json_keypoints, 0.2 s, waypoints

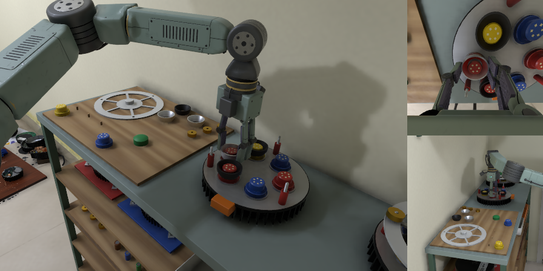R 696 -174 76, 0 0 -100, -5 -100 0, 53. Base. Camera 208 -468 433, 68 53 -50, 64 -76 7
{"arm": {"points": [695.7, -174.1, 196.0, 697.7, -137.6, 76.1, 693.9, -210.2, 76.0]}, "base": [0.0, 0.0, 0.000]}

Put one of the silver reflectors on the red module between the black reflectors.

{"arm": {"points": [695.7, -174.1, 196.2, 698.0, -131.9, 76.3, 693.6, -215.7, 76.1]}, "base": [-0.1, 0.1, 0.000]}
